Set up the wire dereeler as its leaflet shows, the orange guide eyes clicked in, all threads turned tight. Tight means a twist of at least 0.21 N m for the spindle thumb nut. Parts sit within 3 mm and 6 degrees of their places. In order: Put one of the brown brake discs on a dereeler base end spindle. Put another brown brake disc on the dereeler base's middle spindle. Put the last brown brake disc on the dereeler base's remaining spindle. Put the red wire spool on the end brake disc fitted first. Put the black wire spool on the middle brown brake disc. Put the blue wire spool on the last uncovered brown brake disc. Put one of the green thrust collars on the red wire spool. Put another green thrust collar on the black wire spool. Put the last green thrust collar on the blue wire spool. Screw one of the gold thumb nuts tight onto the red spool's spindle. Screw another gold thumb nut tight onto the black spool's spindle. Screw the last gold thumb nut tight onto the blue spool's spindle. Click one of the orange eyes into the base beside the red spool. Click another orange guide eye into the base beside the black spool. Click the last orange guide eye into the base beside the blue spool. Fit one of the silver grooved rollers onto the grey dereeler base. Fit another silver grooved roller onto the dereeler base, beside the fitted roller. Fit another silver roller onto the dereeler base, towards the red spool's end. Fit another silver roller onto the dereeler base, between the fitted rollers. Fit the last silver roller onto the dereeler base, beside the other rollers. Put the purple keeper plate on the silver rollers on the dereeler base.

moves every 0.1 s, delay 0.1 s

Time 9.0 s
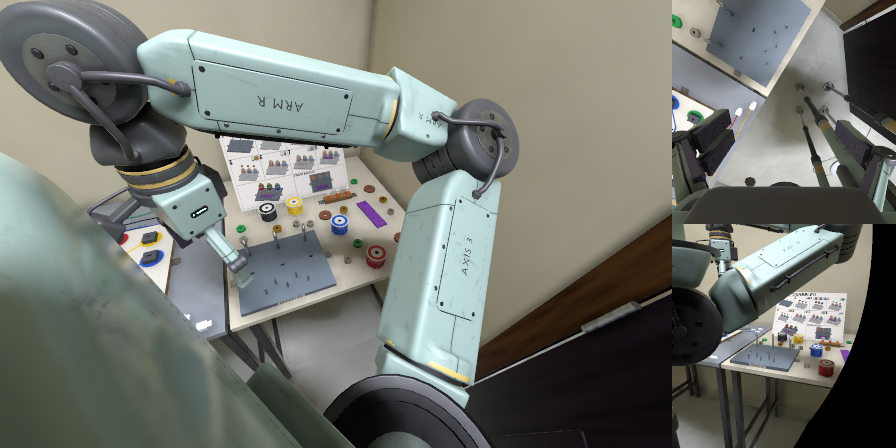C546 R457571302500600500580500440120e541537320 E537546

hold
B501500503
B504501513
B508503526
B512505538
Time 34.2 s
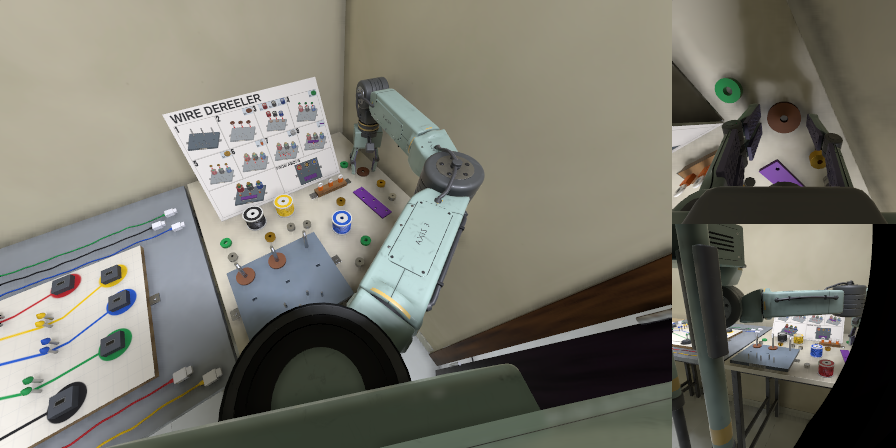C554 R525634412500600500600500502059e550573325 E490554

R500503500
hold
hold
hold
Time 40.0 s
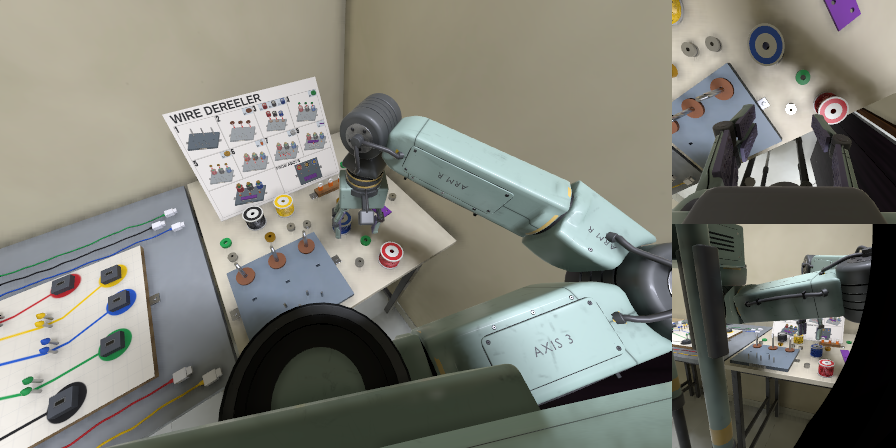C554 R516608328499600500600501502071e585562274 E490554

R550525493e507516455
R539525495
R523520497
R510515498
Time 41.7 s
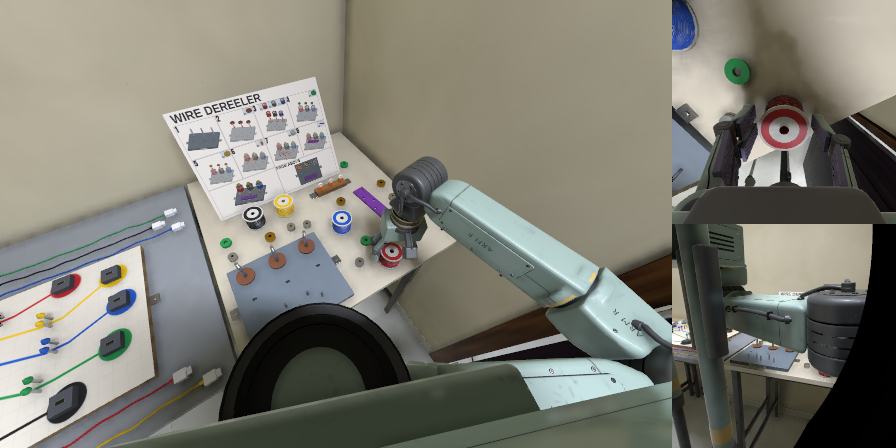C554 R537631325500600500600500502068e589574251 E490554

hold
hold
hold
R500498500500500500492
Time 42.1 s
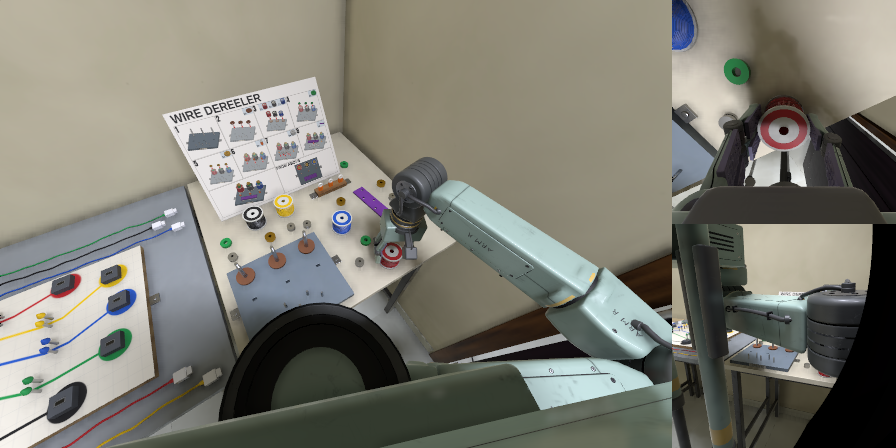C554 R537631325500600500600500502057e589574251 E490554

R499487500
R497474501
R487461504
R475453506
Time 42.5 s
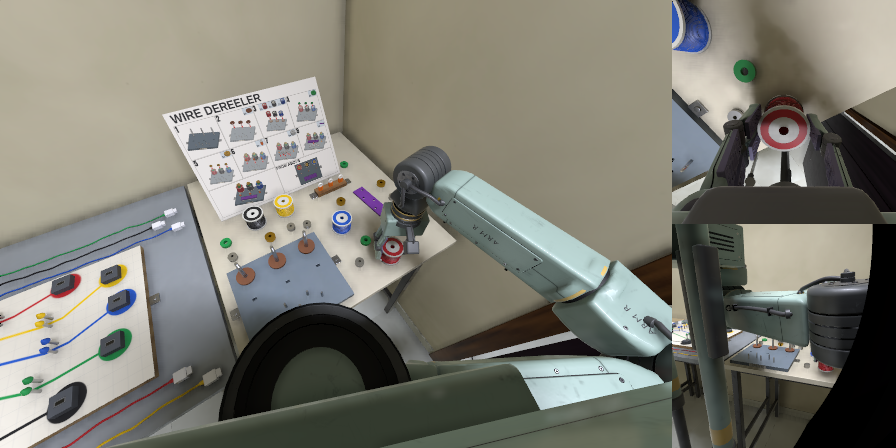C554 R536624325500600500600500502056e589571252 E490554

R462457508
R452466508
R445476507
R441482504
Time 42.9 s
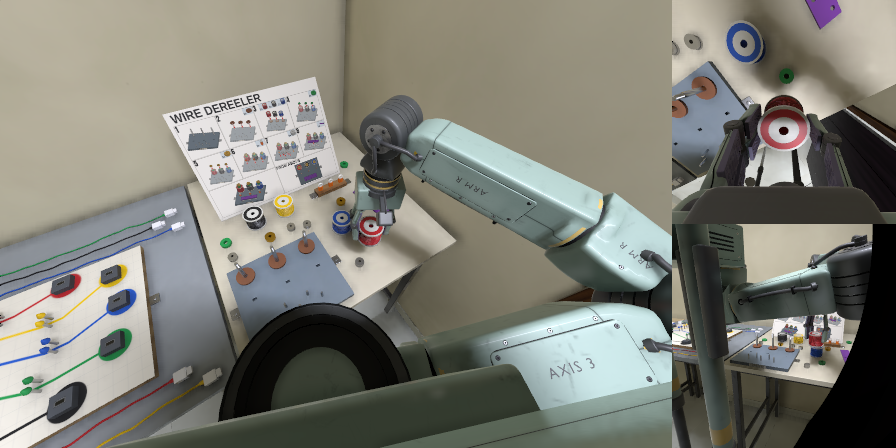C554 R518606328501600500600499502056e586559266 E490554

R439488501e476474550
R439492497e472474548
R437495493e467476548
R439498490e465490551
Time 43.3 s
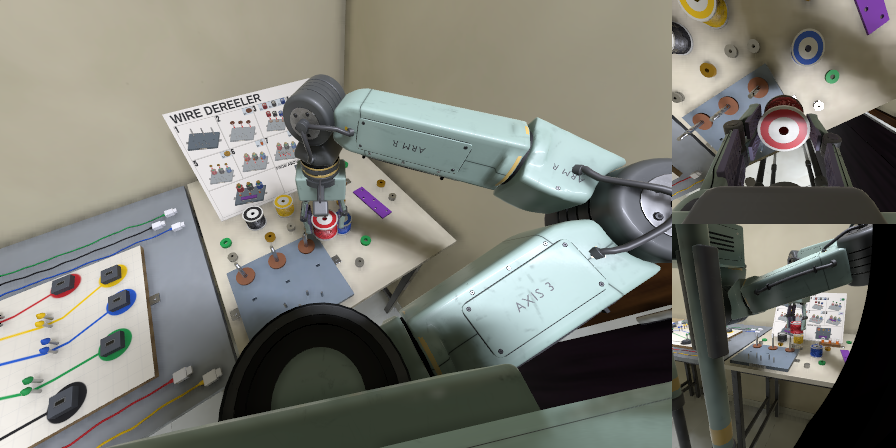C554 R492602327501600500600499502056e576548289 E490554

R440500486e462500553
R440502483e456498550
R442504479e452503548
R445506476e449501542
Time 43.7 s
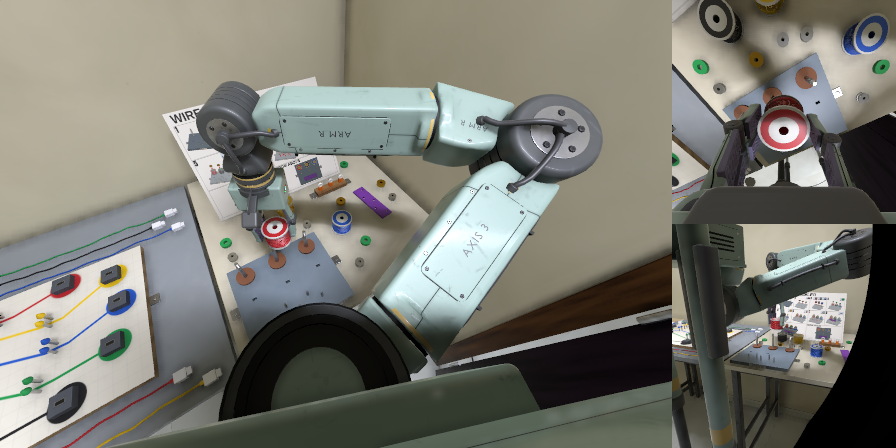C554 R466602321501600500600499502056e558544310 E490554

R452508477e452505536
R460509479e456510530
R475509486e472510519
R488509492
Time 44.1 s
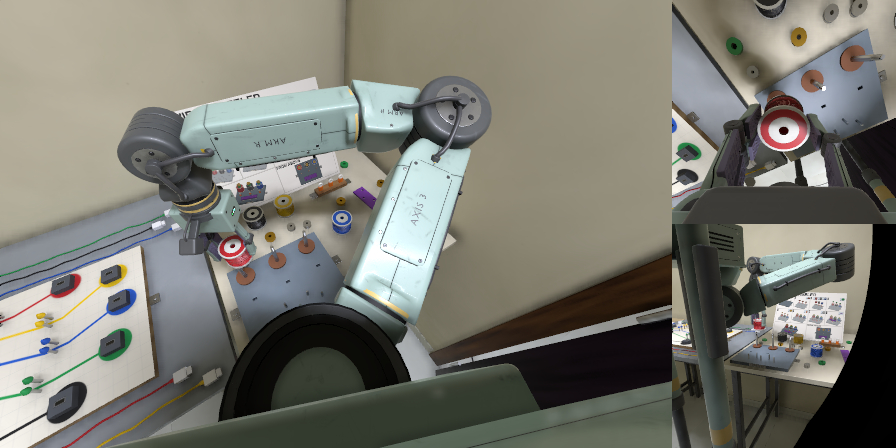C554 R447605311501600500600499502056e537545326 E490554

R496505497
hold
hold
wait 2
R500502501
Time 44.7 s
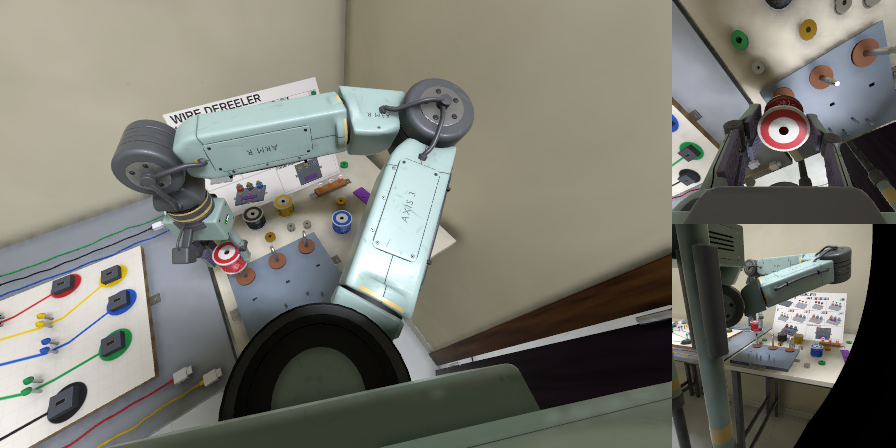C554 R445607310500600500600500502056e534547329 E490554

R500504501
R500505500
R500507500
R500514500
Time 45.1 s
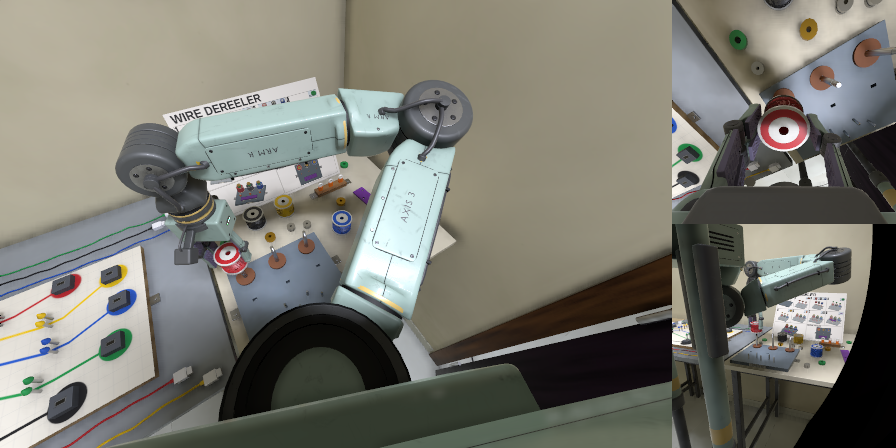C554 R445609310500600500600500502056e533548329 E490554

R500520500
R500523500
R500522500
R500522499
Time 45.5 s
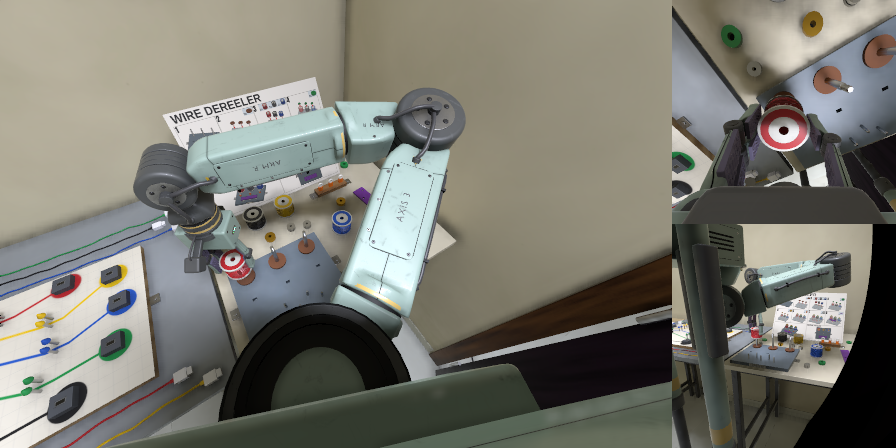C554 R445617310500600500600500502057e533551330 E490554

R500522500
R501515500
R500507500500500500510
R500502500
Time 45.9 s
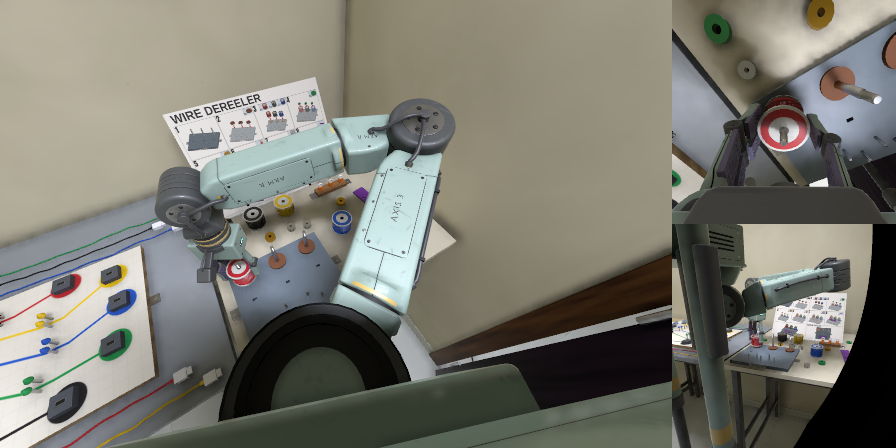C554 R445626310500600500600500502056e532555332 E490554

hold
hold
hold
hold
R500488500
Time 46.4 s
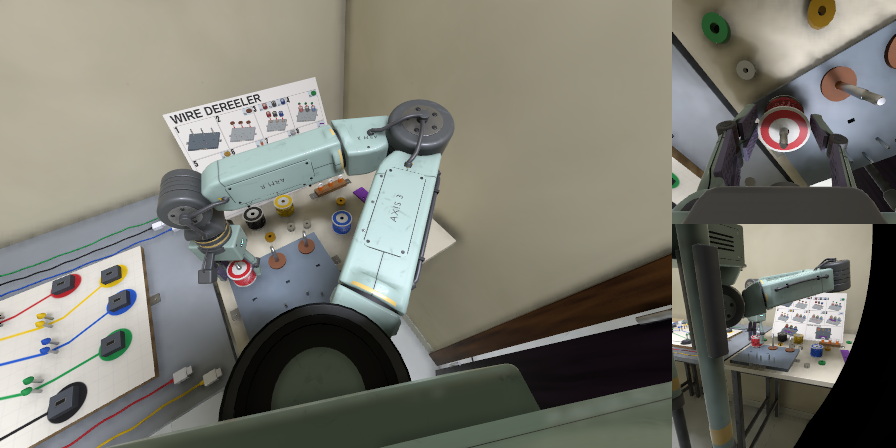C554 R445626310500600500600500502067e532555332 E490554

R500476500
R500469501
R500469504500501500504
R499478519500504500500
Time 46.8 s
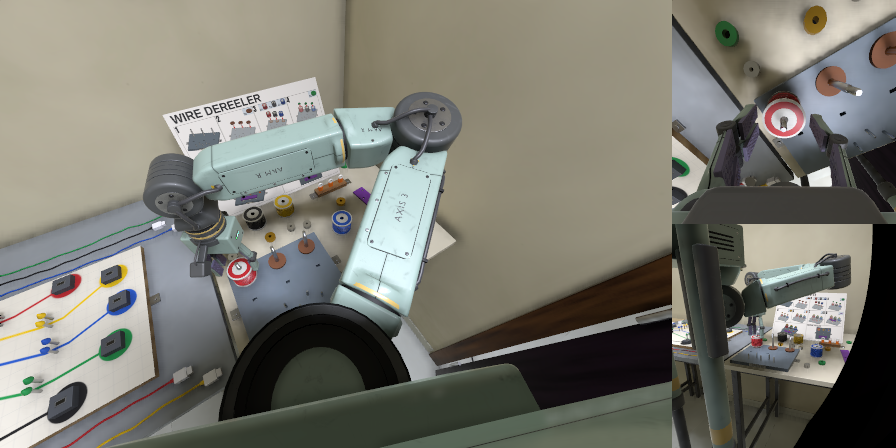C554 R445618310500600500600500502067e533552331 E490554

R497488535500508500500
R496499549499511500500
R496506556500513500500
R496511559501513500500
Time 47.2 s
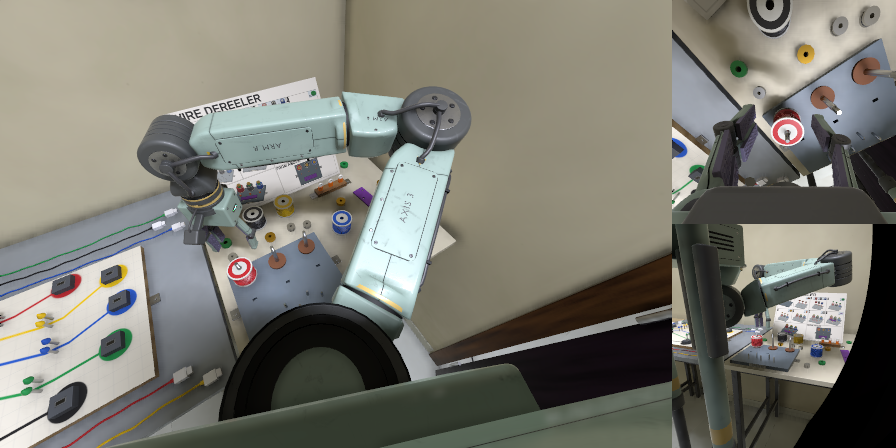C554 R444612324500600500600500492071e534550330 E490554

R496514558501513500500
R496515551501512500500
R497515542501509500500
R498513526501505500500
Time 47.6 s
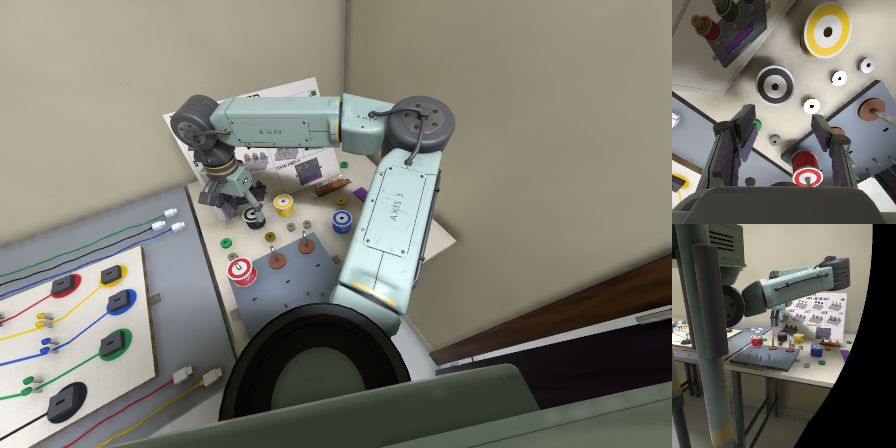C554 R442617348500600499596500473071e531554332 E490554

R499510512501503500500
R499506504
hold
hold
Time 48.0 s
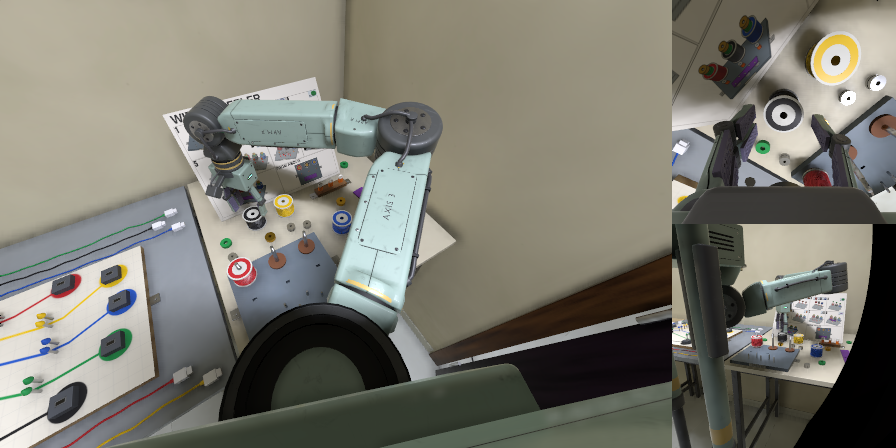C554 R442621355500600500595500467071e529557333 E490554

hold
hold
R500508499
R500517499
R500521499
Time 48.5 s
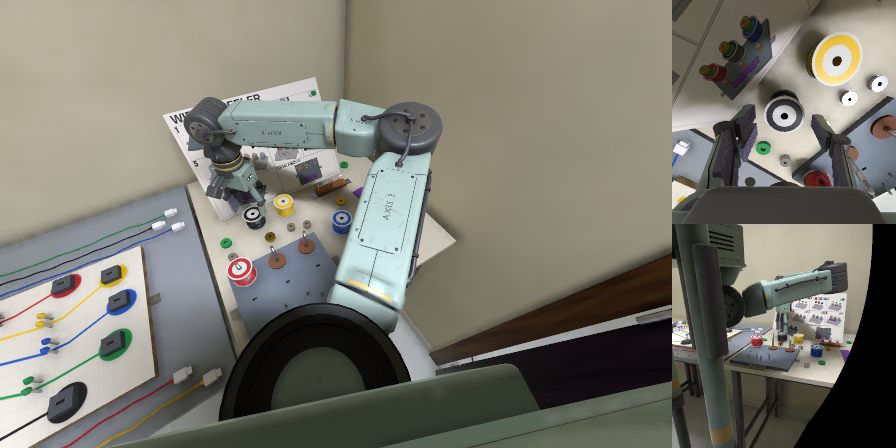C554 R442622355500600500595500467071e529557334 E490554

R500519500
R500514500
R500508500500500500479
hold
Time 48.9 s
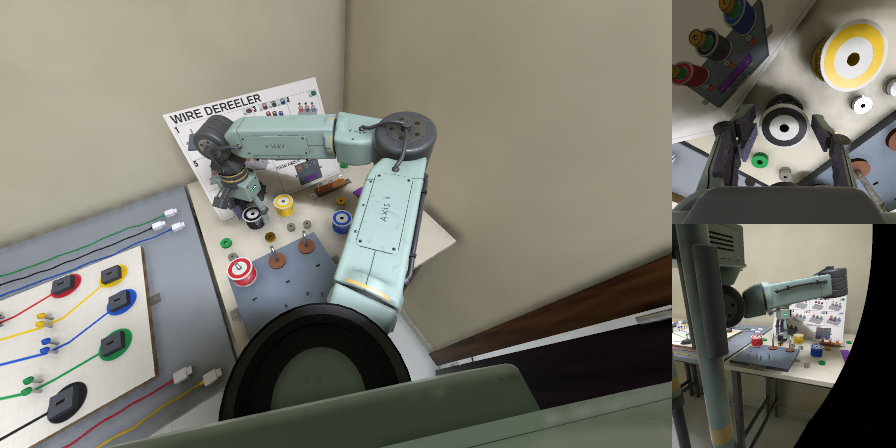C554 R442631355500600500595500468071e529561334 E490554

hold
hold
R500500500
hold
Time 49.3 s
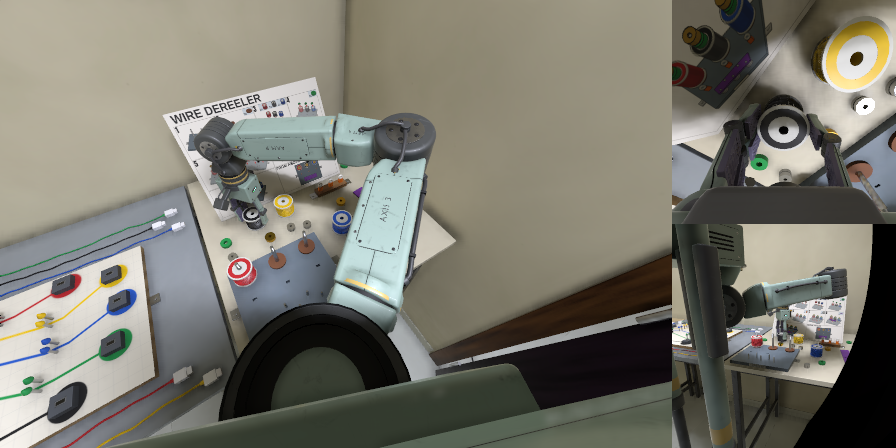C554 R441631355500600500595500468057e529562334 E490554

R500498500
R501488499
R502475497
R507461489
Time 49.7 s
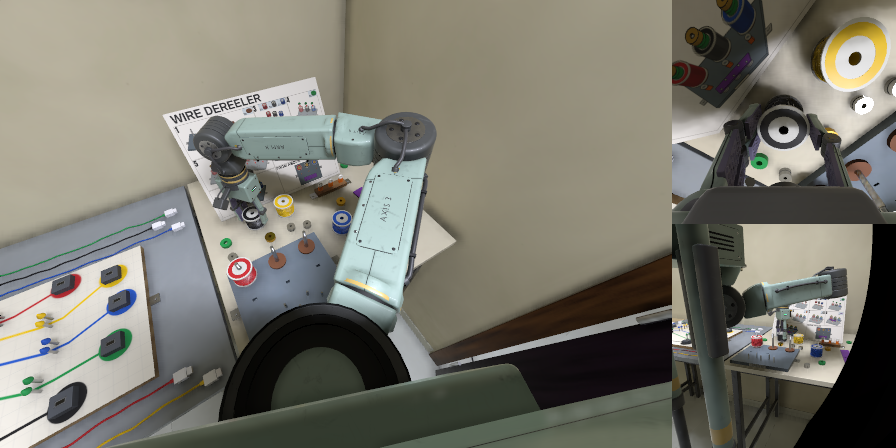C554 R442629355500600500595500468056e529561334 E490554

R513453480500500500504
R520456469
R525463460
R529474455
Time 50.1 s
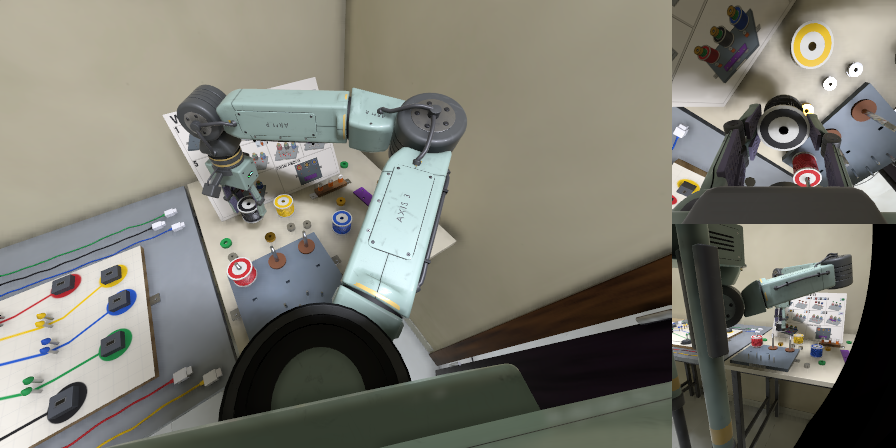C554 R447611346499600501595501468056e536551329 E490554

R531482452
R528494456
R523503463
R514509477
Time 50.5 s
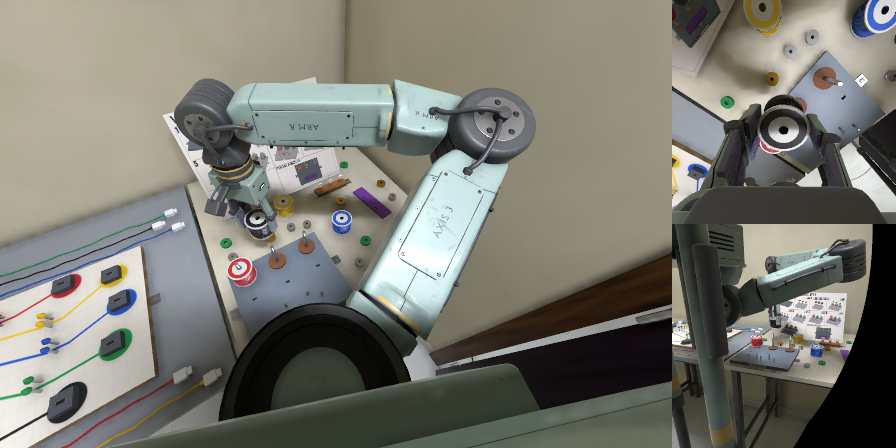C554 R459604327499600501595501468056e550546319 E490554

R506510490
R501507498
hold
R500500499
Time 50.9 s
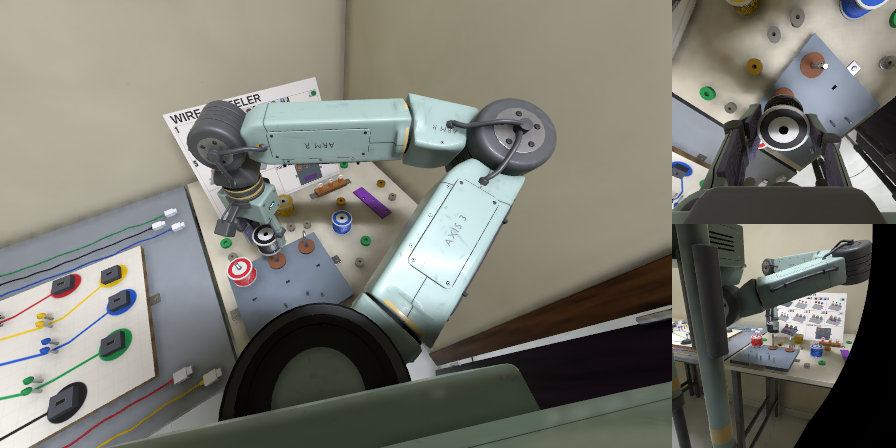C554 R463607321500600500595500468056e554548317 E490554

hold
hold
hold
R500502500
R500504500
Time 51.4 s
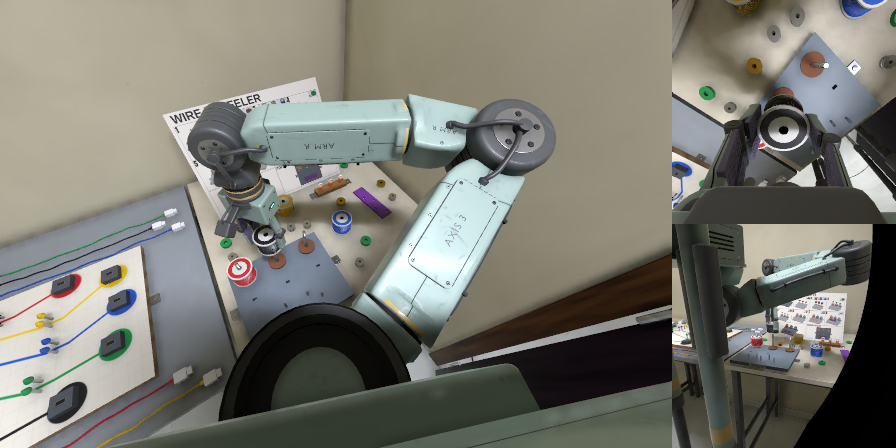C554 R463607321500600500595500468056e554548317 E490554

R500506500
R500507500
R500513500
R500520500
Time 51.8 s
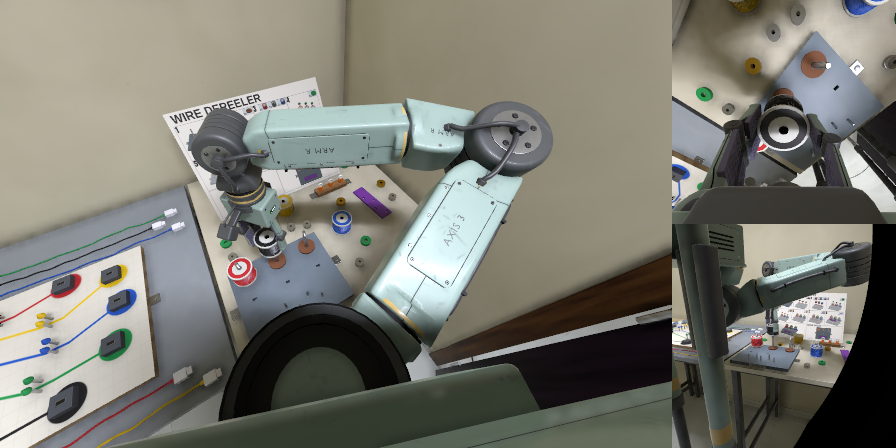C554 R463610321500600500595500468056e554549317 E490554

R501523500
R500523500
R500522500
R500522499
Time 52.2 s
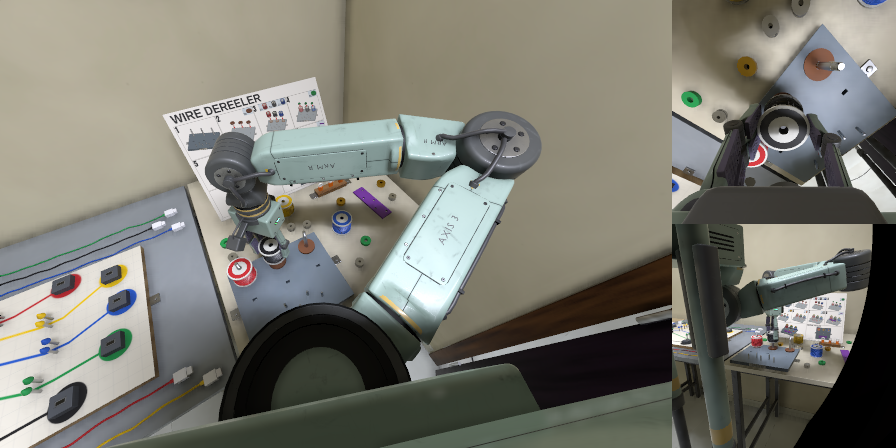C554 R463619321500600500595500468056e554553319 E490554

R500514499
R500507500500500500510
R500502500
R500501500
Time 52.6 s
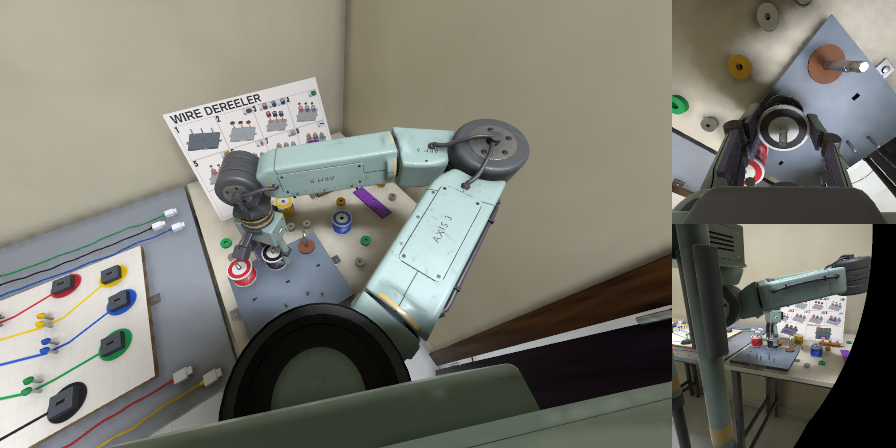C554 R463626321500600500595500467059e553556320 E490554

hold
hold
hold
R500486500
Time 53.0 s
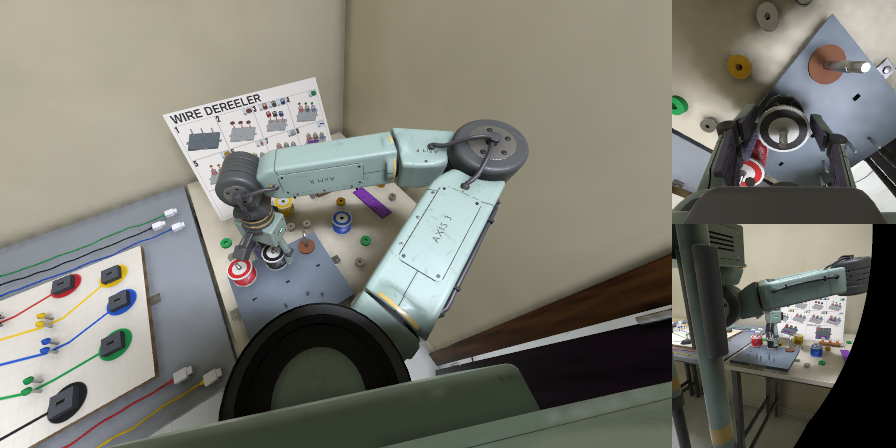C554 R463627321500600500595500467067e553556320 E490554

R501470501
R506456504
R514449510500500500505
R528457520
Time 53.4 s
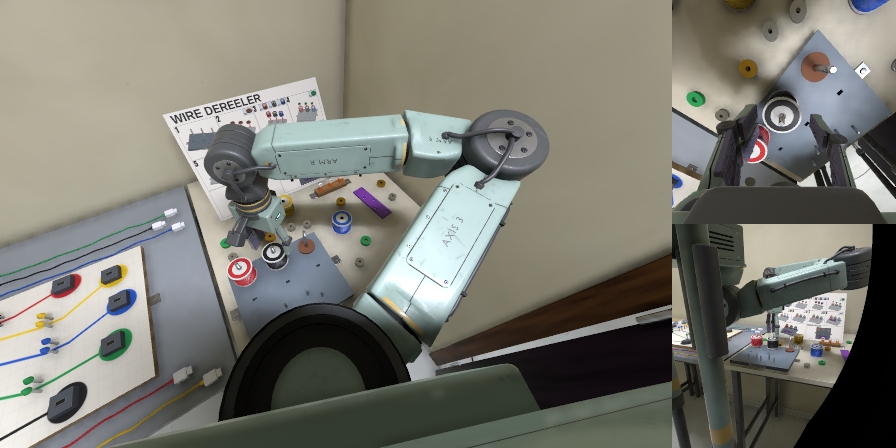C554 R465612322500600500595500468067e555552317 E490554

R540474528
R547495533
R551511536
R550523535
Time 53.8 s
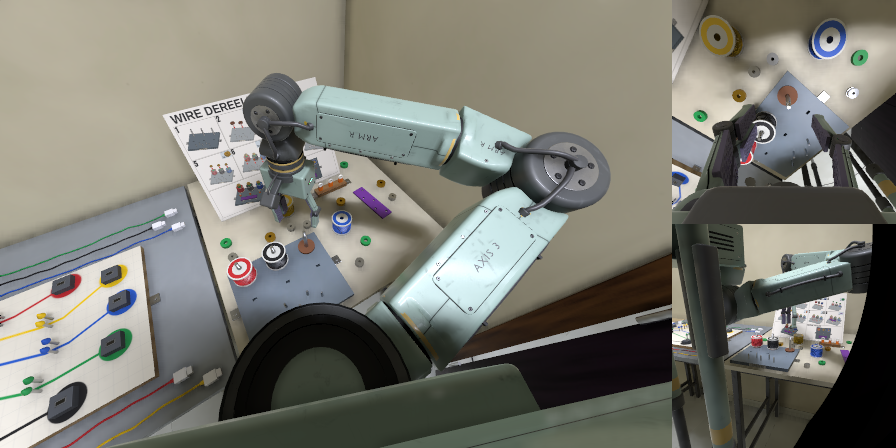C554 R482604334499600500595501468072e566552306 E490554

R548529534
R543531530
R535529524
R523524516
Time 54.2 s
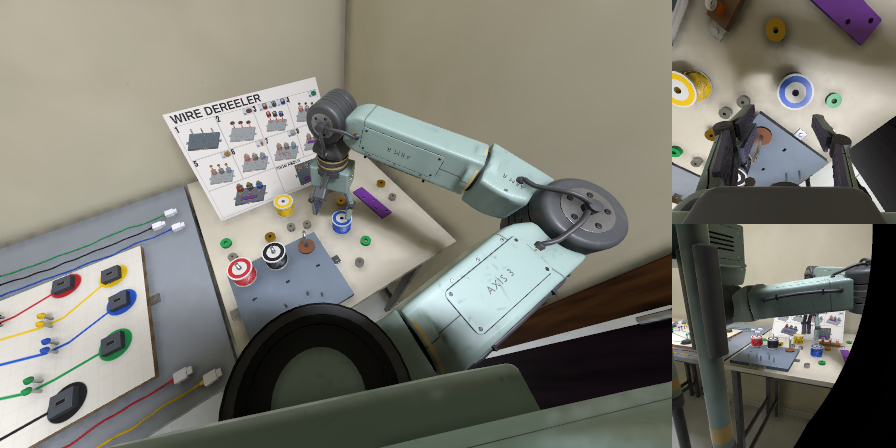C554 R501616348499600500595501468072e575563298 E490554

R511516508
R504509503
hold
hold
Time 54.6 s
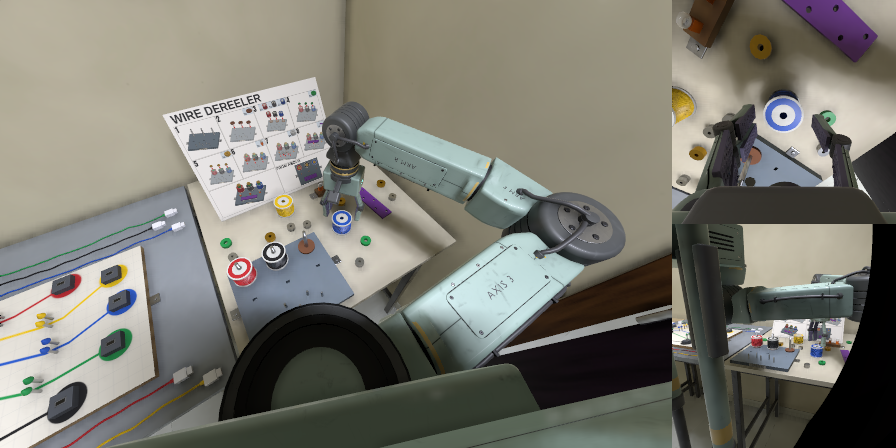C554 R506622351500600500595500468072e577567296 E490554

hold
hold
R499508500
R499516500
R499520500
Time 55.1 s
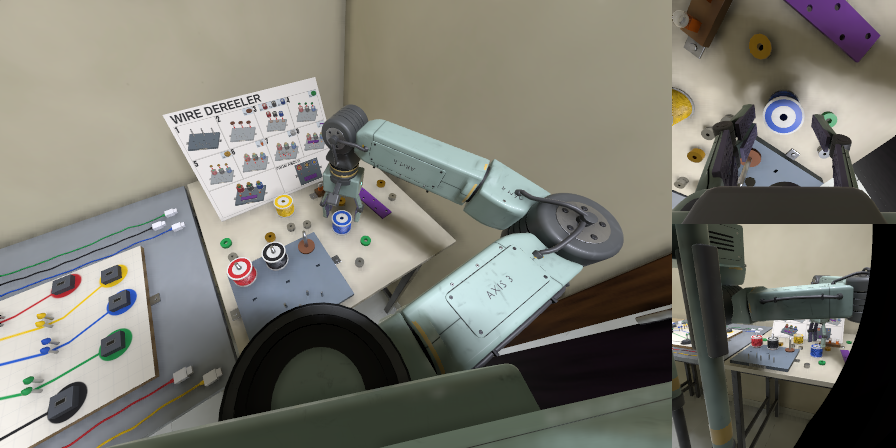C554 R506624351500600500595500468072e577568296 E490554

R500518500
R500514500
R500508500500500500479
R500503500
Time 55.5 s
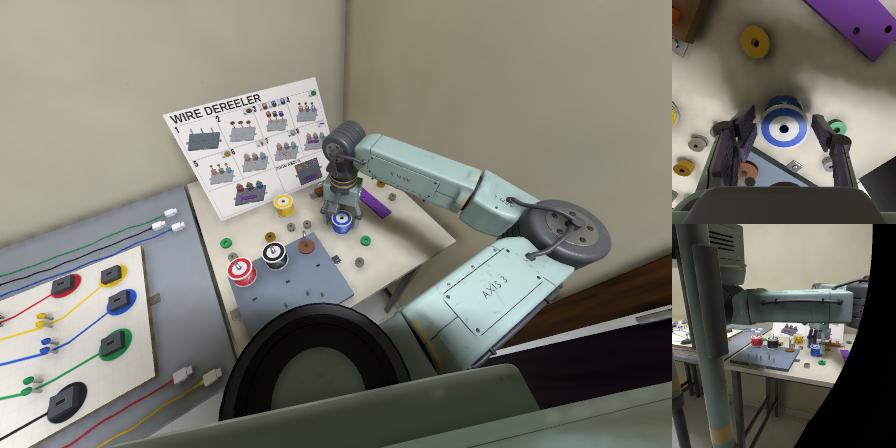C554 R505631351500600500595500468072e577571296 E490554

hold
hold
hold
hold
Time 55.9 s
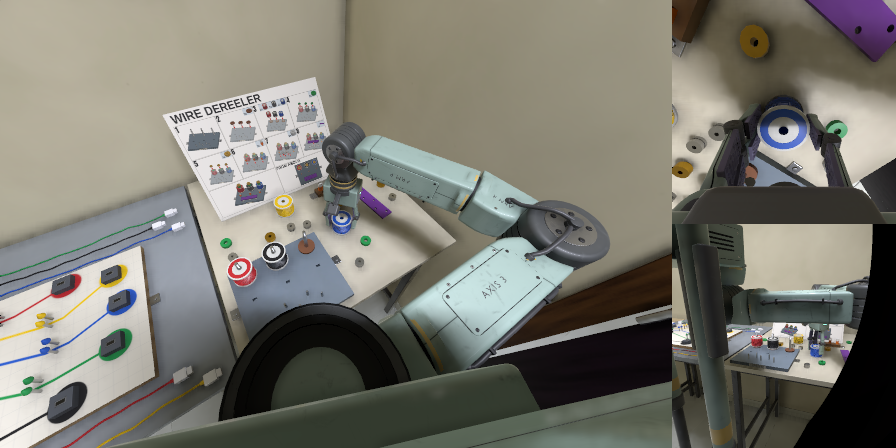C554 R505631351500600500595500468057e577572296 E490554

hold
R500500500500500500493
R500498500
R500486500
R499470499500500500504
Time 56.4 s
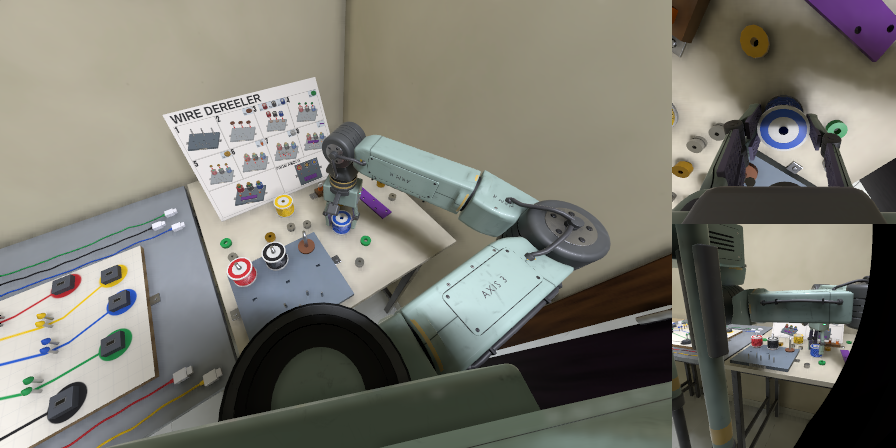C554 R505630351500600500595500468056e577572296 E490554

R492455494
R483447487
R470454477
R460467469
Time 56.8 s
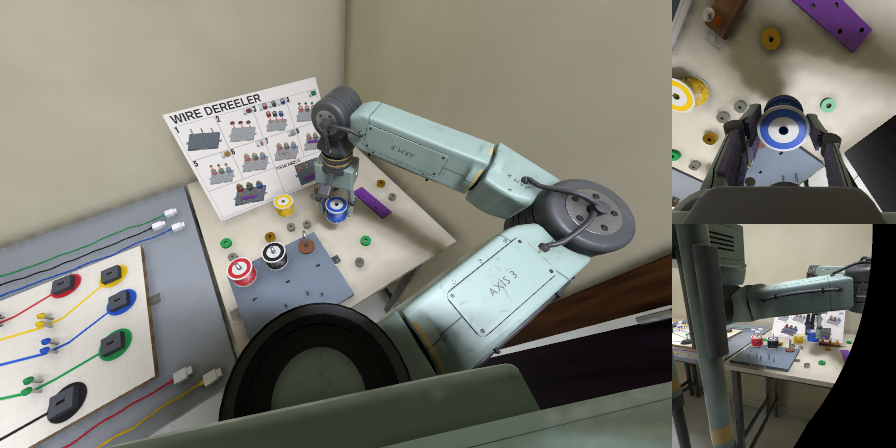C554 R500611347500600501595500467056e575562297 E490554

R457484466
R460496469
R473505479e488492512
R487509490
